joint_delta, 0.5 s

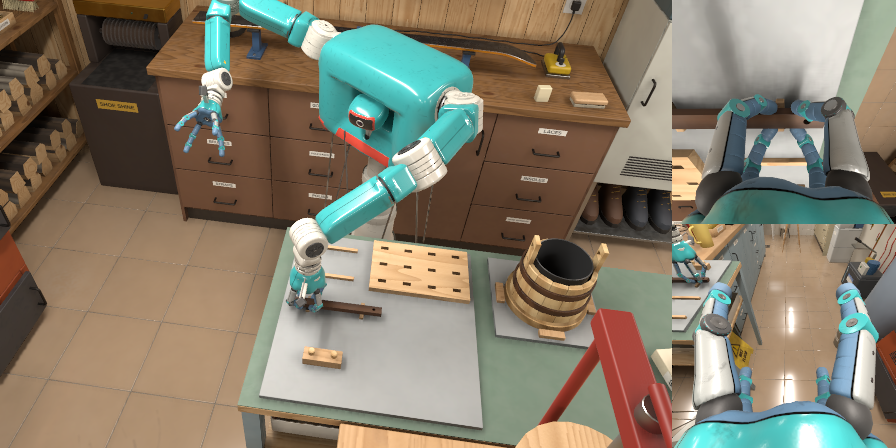R joints 102 83 -123 122 -52 -18 -75, 522 -242 178, 72 60 -35, 27 -70 -66, 126, tips 0 -73 123, 73 0 123, 0 73 123, -73 0 123. L joints 96 40 -119 54 -52 63 14, 601 294 34, 0 -1 -100, 99 -11 0, 26, tips 0 20 121, 19 0 121, 0 -19 121, -19 0 121. Torso joints 463. Base. Camera 1152 890 1060, -53 -50 -69, -72 69 5

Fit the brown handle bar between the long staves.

R502500498502502499497500t500501500i500500500m500500500r500500500 L572586489632483504539485t500481488i469499478m500532477r531499478
